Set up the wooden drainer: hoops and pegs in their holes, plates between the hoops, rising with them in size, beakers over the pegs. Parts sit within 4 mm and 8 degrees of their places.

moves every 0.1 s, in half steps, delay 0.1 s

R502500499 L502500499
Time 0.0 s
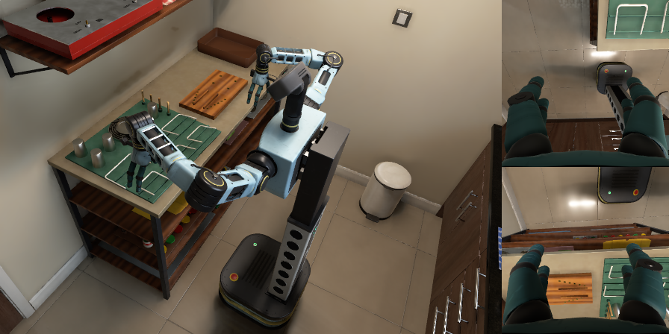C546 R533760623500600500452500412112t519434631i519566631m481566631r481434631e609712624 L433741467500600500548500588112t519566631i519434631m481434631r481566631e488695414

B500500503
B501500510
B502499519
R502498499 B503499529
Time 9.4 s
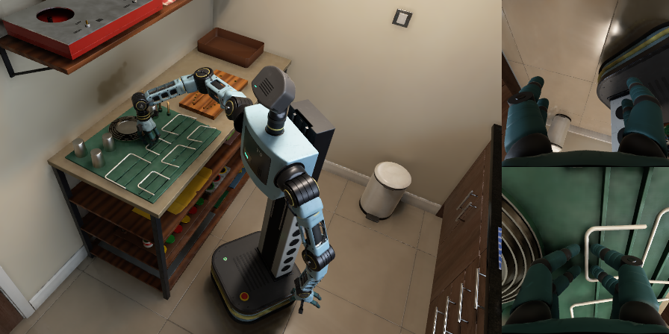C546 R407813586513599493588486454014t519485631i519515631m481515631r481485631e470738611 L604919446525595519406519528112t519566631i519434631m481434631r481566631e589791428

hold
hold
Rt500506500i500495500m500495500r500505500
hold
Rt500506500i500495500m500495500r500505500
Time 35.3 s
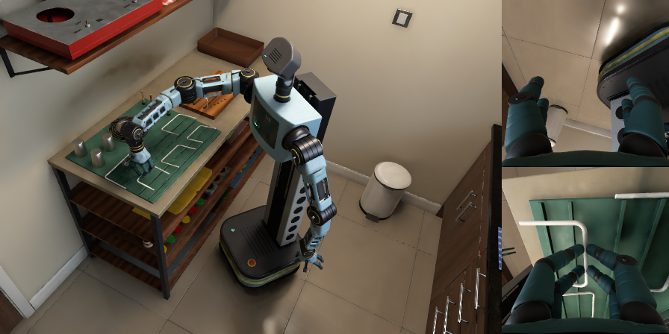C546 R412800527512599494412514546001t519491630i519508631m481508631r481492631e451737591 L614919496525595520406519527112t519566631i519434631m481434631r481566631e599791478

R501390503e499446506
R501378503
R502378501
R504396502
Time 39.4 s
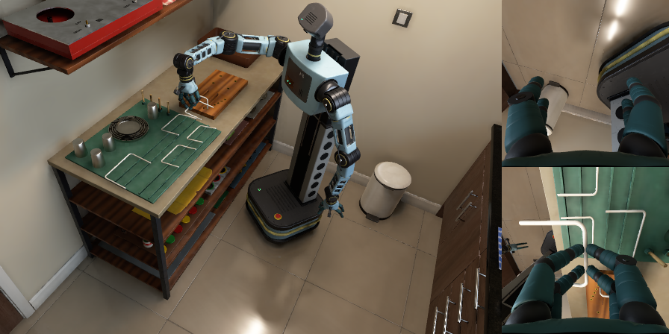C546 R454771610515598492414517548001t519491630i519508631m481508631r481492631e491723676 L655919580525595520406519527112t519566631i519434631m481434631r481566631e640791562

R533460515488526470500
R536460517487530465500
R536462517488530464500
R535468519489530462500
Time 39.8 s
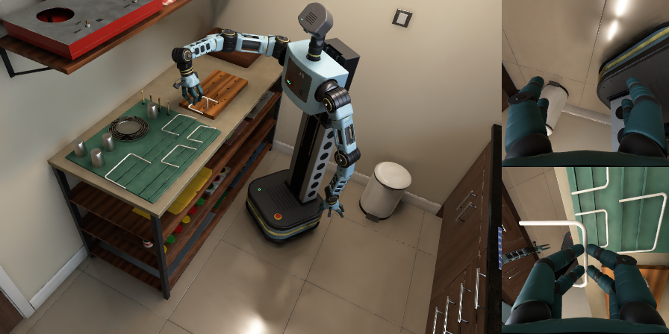C546 R460765612531593481427535559001t519491630i519508631m481508631r481492631e491723681 L655919580525595520406519527112t519566631i519434631m481434631r481566631e640791562

R534474518491530463500
R533480520491530463500
R534482518493530464500
R533482520493532464500
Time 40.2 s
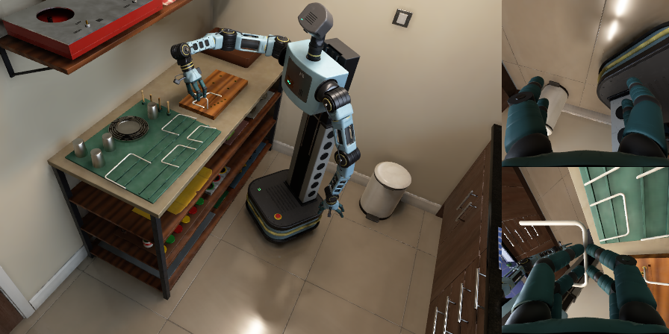C546 R465761614545584470448552567001t519491630i519508631m481508631r481492631e490726689 L655919580525595520406519527112t519566631i519434631m481434631r481566631e640791562

R533484520494532462500
R530484521494532462500
R527486522496530461500
R526486521496530461500
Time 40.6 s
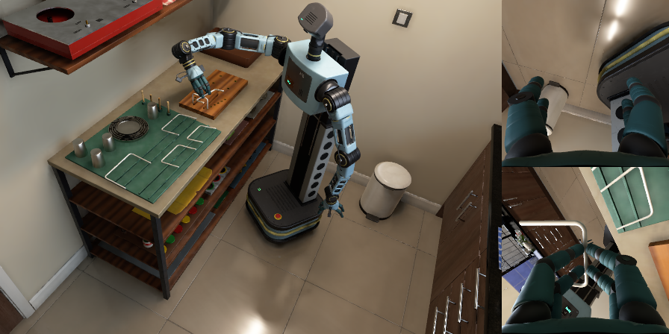C546 R471758617555572458473563573001t519491630i519508631m481508631r481492631e491729697 L655919580525595520406519527112t519566631i519434631m481434631r481566631e640791562

R525488523498530462500
R523488522498532462500
R522490524499532460500
R520490523499530460500
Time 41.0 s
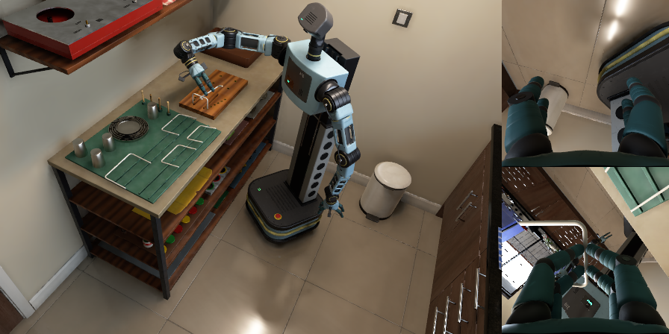C546 R475756620561557445505567574001t519491630i519508631m481508631r481492631e492733706 L655919580525595520406519527112t519566631i519434631m481434631r481566631e640791562

R519490525501530461500
R517492525501530461500
R515492525502530459500
R512492526502528459500
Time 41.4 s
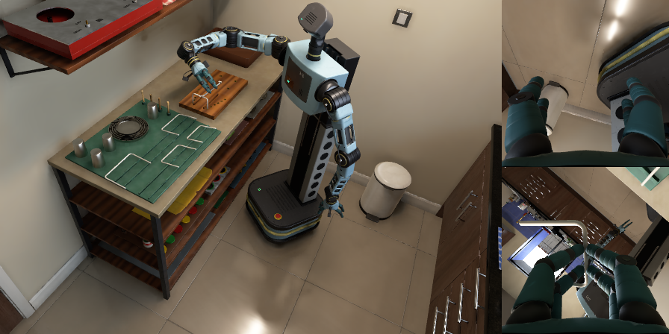C546 R477755624562544435529564571001t519491630i519508631m481508631r481492631e496735715 L655919580525595520406519527112t519566631i519434631m481434631r481566631e640791562

R511492527502528459500
R509494528503528460500
R509494528503528460500
R506496529504528458500
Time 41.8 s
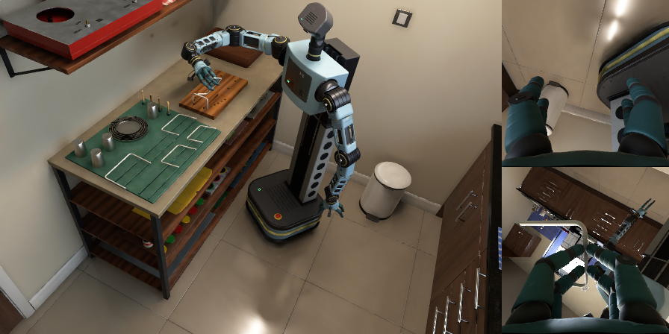C546 R479753628559531426554553565001t519491630i519508631m481508631r481492631e500737723 L655919580525595520406519527112t519566631i519434631m481434631r481566631e640791562

R504496529504528458500
R502498529504526458500
R502498529504526458500
R501500531504526458500
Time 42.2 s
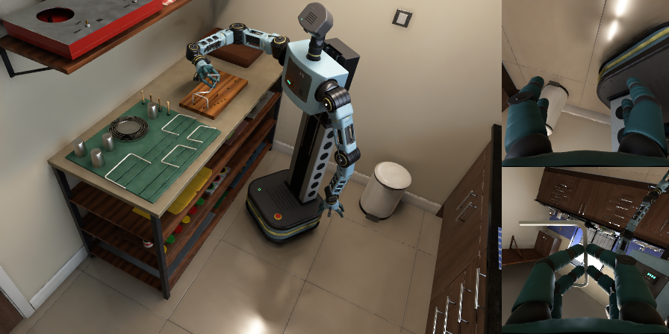C546 R479753633552518416577533554001t519491630i519508631m481508631r481492631e505737731 L655919580525595520406519527112t519566631i519434631m481434631r481566631e640791562

R498500532504526458500
R498500532504524458500
R496500531504524458500
R496502533504524458500
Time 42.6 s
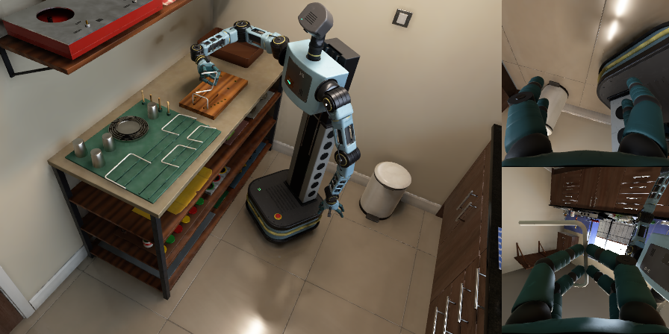C546 R478753637543509410589514544001t519491630i519508631m481508631r481492631e511736737 L655919580525595520406519527112t519566631i519434631m481434631r481566631e640791562

R496504533504524458500
R493504534504524458500
R493506534504524458500
R491506533504522458500
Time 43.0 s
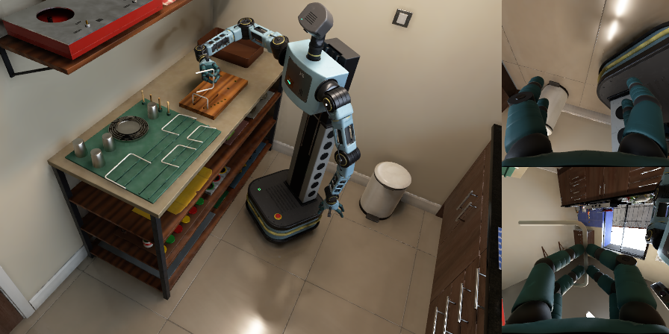C546 R476753644530501405595487530001t519491630i519508631m481508631r481492631e516734742 L655919580525595520406519527112t519566631i519434631m481434631r481566631e640791562

R491508533504522458500
R491508533504522458500
R491510533505522456500
R490510535503522455500
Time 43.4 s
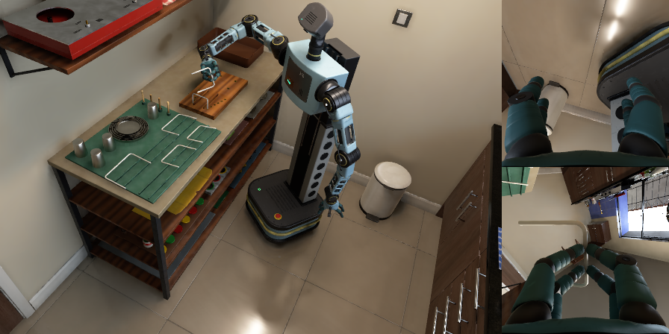C546 R474755649517497402591463517001t519491630i519508631m481508631r481492631e522732746 L655919580525595520406519527112t519566631i519434631m481434631r481566631e640791562

R490510535502522457500
R490512535502522457500
R490512535502522457500i500485493r500519490
R490514535502522457500e533488520
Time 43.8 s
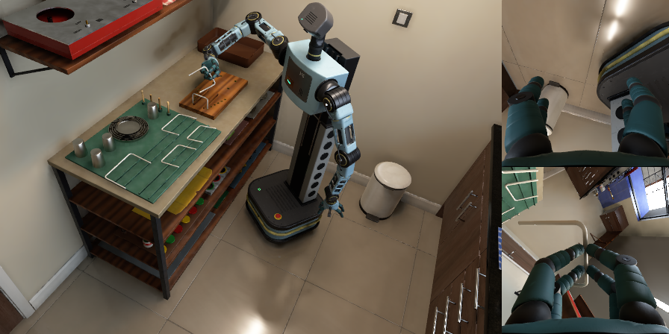C546 R472757654505496400582444507001t519491630i519508631m481508631r481492631e527729749 L655919580525595520406519527112t519566631i519434631m481434631r481566631e640791562

R491514533502522457500
R491516533502522457500
R491516533502522457500
R491518533502522459500
